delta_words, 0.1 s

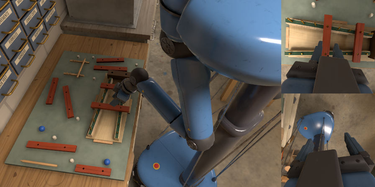R 399 833 811, 0 100 0, 83 0 55, 94. L -89 806 583, -49 86 10, 21 0 98, 34. Base. Camera 930, 3 79 61, 100 -4 0

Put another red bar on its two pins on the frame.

R right 0 L left 46 up 11 away 14 cw 9 open 3 B500500500
